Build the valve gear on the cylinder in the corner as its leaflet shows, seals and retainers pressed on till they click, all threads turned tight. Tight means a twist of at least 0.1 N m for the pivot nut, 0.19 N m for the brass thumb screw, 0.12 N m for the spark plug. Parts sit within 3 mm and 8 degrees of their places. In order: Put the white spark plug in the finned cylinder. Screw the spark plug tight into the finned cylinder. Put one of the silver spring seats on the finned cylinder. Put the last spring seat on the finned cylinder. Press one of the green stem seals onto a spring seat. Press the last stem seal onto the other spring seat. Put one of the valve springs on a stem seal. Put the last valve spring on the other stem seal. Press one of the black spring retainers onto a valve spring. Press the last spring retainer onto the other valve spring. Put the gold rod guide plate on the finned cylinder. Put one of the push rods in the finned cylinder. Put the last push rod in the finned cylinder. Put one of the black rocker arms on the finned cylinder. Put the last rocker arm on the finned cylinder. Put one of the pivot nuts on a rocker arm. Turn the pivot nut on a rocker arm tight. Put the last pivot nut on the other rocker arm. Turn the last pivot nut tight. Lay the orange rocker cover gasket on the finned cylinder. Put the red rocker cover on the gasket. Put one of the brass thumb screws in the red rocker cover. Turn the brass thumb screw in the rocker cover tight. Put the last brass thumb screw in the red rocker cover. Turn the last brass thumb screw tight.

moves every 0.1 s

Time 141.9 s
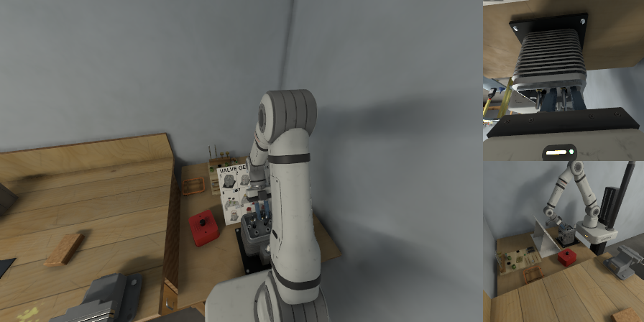C539 R520657341515578439597499523026e519536323

hold
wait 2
R500490500
R500479500
R500468502
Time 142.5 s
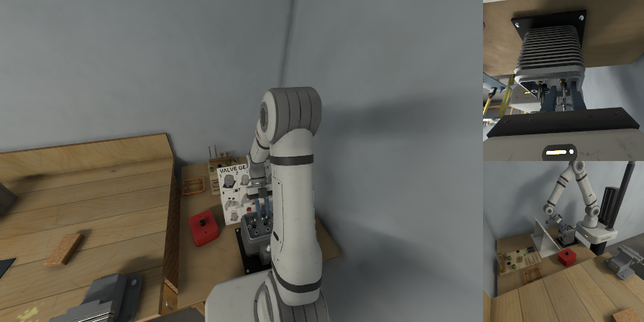C539 R520651341515578439597499523026e519534320

R498461507501499501500
R492457522504499502500
R485458536506498502500
R481461547508498503500
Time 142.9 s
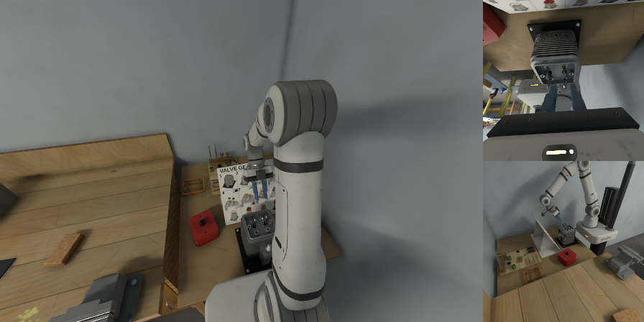C539 R516634352515582445597500525026e519529312

R479465551509498504500
R479470553510498504500
R478474555511497504500
R476480558511497504500
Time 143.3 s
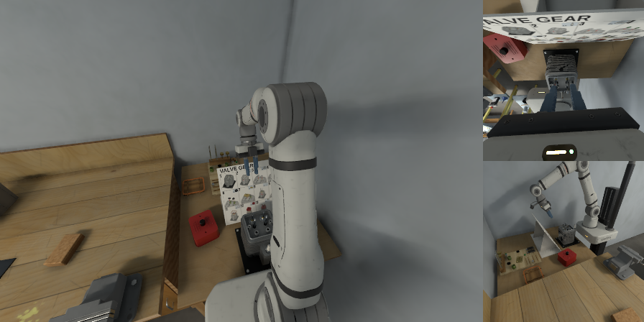C539 R508621375511590458596501529026e517531314

R475486558512497504500
R474494559512497504500
R474502559512497504500
R474514558511497504500
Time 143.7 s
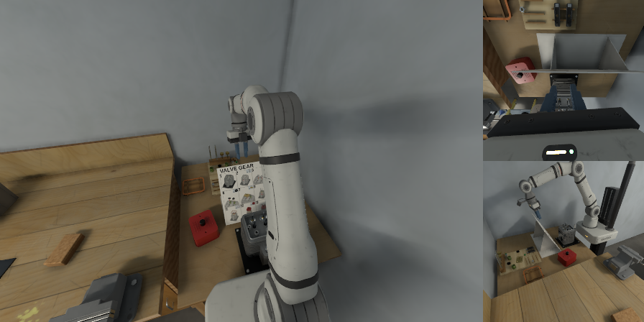C539 R497619399508596474594501533026e513538325

R475524555510497503500
R476534550509497502500
R477541546507497502500
R480548540506498502500
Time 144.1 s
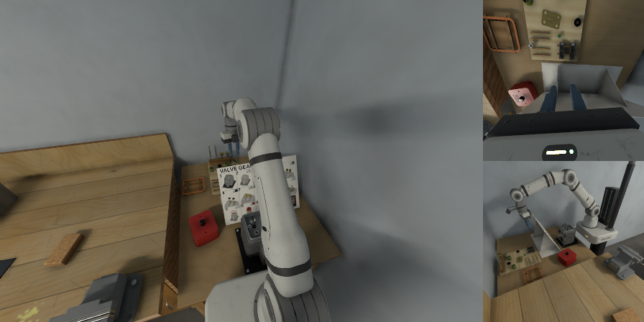C539 R489631417506598484593500537026e508551339

R482554535504498501500
R484557529503498501500
R486560525
R489562520501499500500
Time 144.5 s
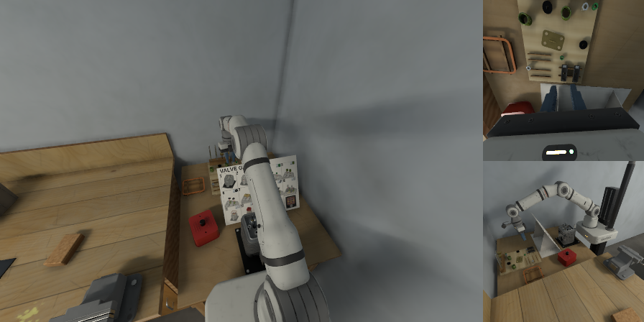C539 R482657431505599487592500539026e503569352

R491562516500499500500
R494555510
R497545505
R499532502
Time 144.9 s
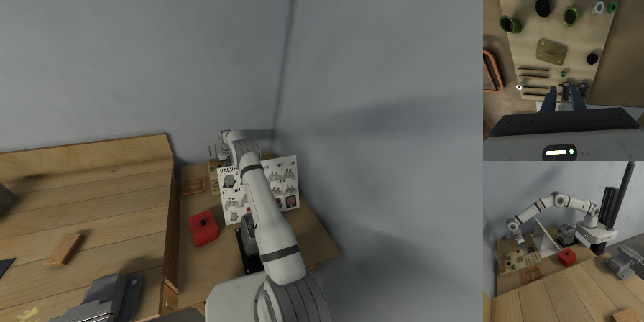C539 R479678435506599487592500540026e500585359

R500523500
R500512500
hold
R500500500
hold
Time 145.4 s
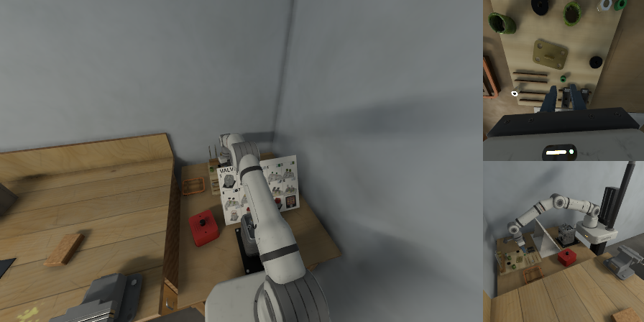C539 R479682435505599487592500540026e500589360

R501501500
R501507499500499500500
R500514499
R500518499
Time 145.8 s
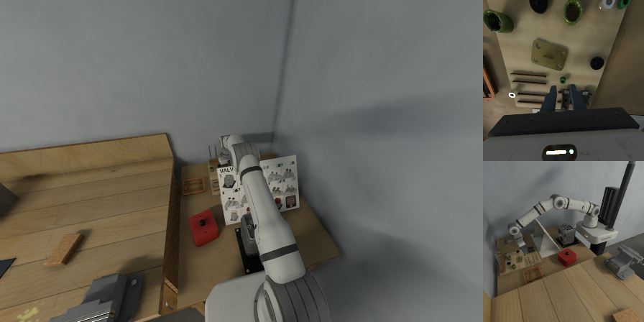C539 R479685435505599487591500541026e500590361

R500518500
R500514500
R500510500
R500507500
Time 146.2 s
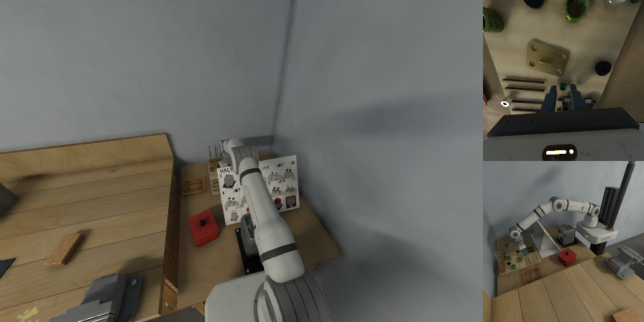C539 R479692435506599487591500541026e500594361

R500505500
hold
hold
R500500499500500500474
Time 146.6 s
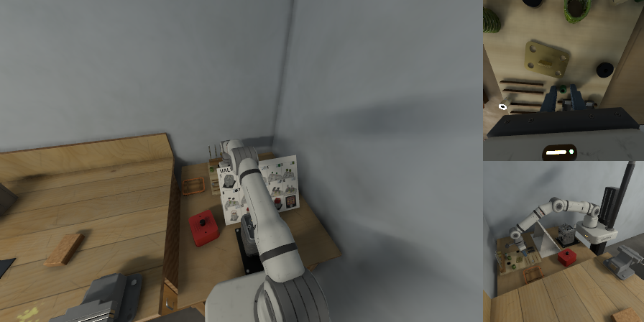C539 R479693435505599487591500541026e499595362

hold
hold
hold
hold
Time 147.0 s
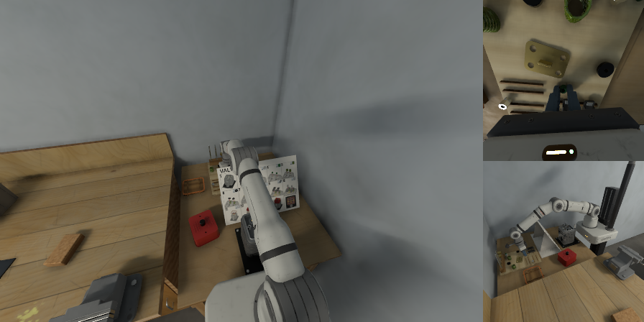C539 R479693435506599487591500541013e499595362

hold
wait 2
R500490500
R501479500
R501466499501500500500
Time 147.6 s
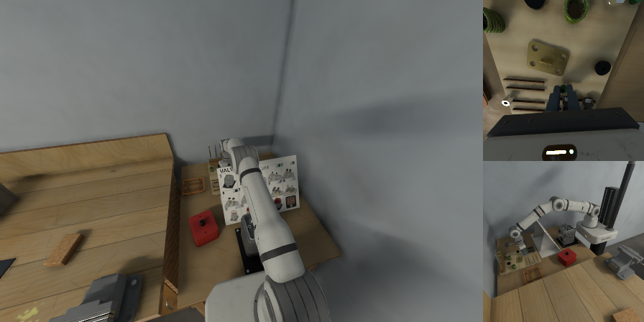C539 R479689435505599487591500541013e500593361

R503458497502500500500
R504447494503500501500
R507440491503500501500
R509438488504501501500
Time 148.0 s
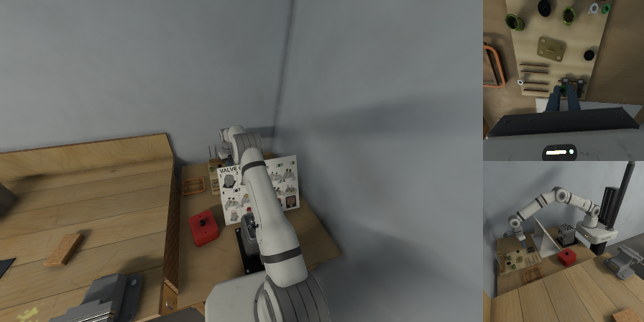C539 R481668433504600492591499541013e502575355

R511439485504501501500
R512440481504501501500
R514442477503501501500
R516445472502501501500
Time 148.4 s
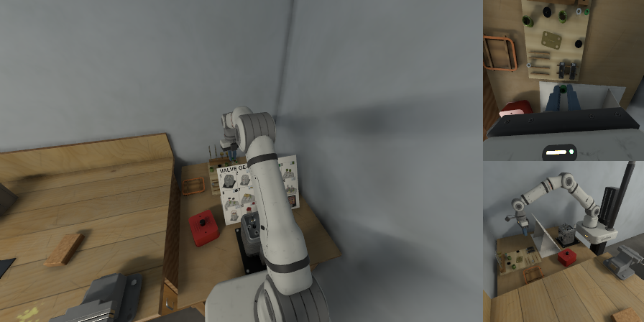C539 R486643425503600498592498539013e507554341

R518448468502501500500
R521454461501501500500
R523462455500502500500
R524472449498502500500
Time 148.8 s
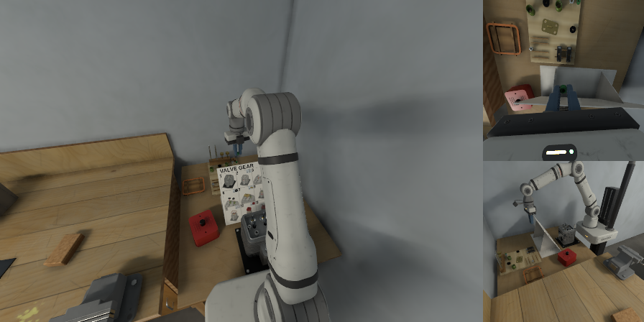C539 R494624409502600501593498538013e513536323

R525481445497502499500
R525492442496502499500
R525501441496501499500
R524510441496501499500
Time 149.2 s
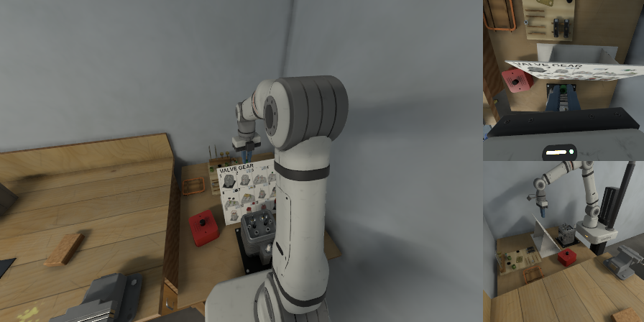C539 R504619385503600497593499535013e519525303

R523515442496501499500
R522521443495501499500
R521525444495501499500
R521529447496501499500
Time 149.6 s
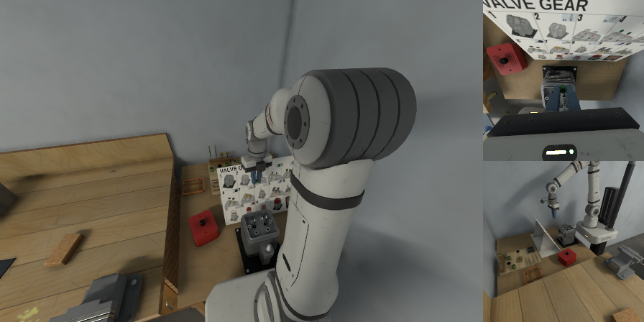C539 R513628361504600491594500534013e522521288

R519530450497500499500
R515528459
R511526470498500499500
R506523483
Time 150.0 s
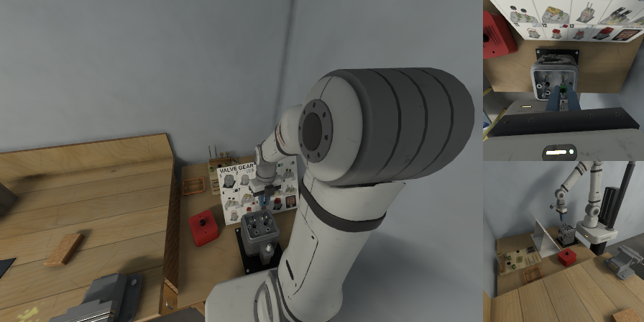C539 R520640344504599488594500534013e524520282

R503519493
R501510498
R500503499
hold
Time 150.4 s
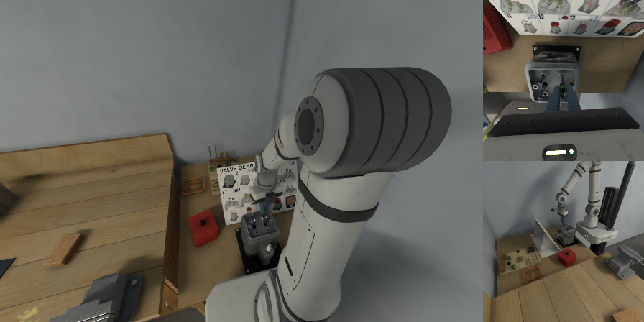C539 R521645342505599487594500534013e524520284

hold
R500500501
hold
R500500501
R500500501
